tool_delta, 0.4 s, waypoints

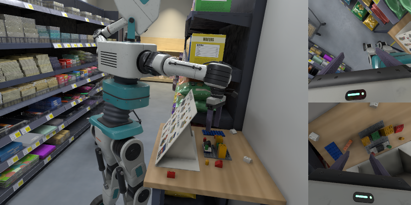R 335 421 1011, 0 100 0, -67 0 -74, 82. L -154 111 1494, 0 100 0, 65 0 -76, 128. Base. Camera 520, 2 29 96, 100 -5 0

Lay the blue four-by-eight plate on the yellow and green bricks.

R472420516500500452500 L500501500500500500500 B500500500
